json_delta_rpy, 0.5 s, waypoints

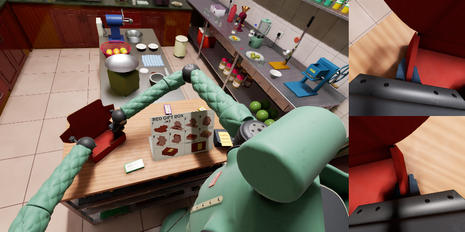R 813 -225 22, 28 -5 -96, -18 -98 0, 14. L 868 1 21, 44 -9 -89, -19 -98 0, 9. Base. Camera 257 257 1006, 21 -63 -75, -88 -45 13

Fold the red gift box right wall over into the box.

{"right": {"position": {"x": 6.8, "y": -2.6, "z": -6.3}, "rotation": {"roll": -2.5, "pitch": -12.6, "yaw": 0.4}, "grip": 0.12}, "left": {"position": {"x": 2.1, "y": 1.5, "z": -10.9}, "rotation": {"roll": -0.3, "pitch": -3.5, "yaw": 0.3}, "grip": 0.00}}
